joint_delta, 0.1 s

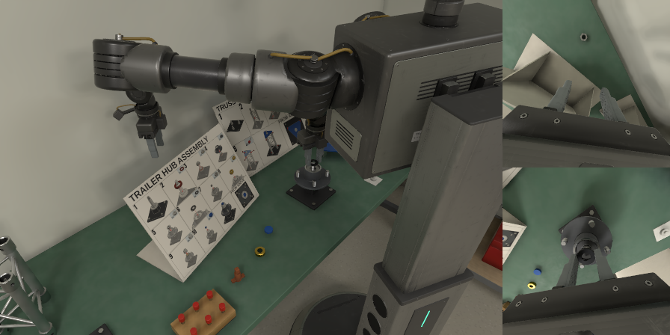R joints 82 -17 -113 95 -70 -9 16, 343 82 152, 0 0 -100, 10 -99 0, 31. L joints 107 66 -126 87 -70 8 -2, 465 570 253, 0 0 -100, 93 -37 0, 53. Torso joints 894. Base. Camera -504 556 885, 75 -22 -62, -32 -95 -4

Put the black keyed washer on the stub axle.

R500500500499500501499490 L425494500402560512530489 B500500500
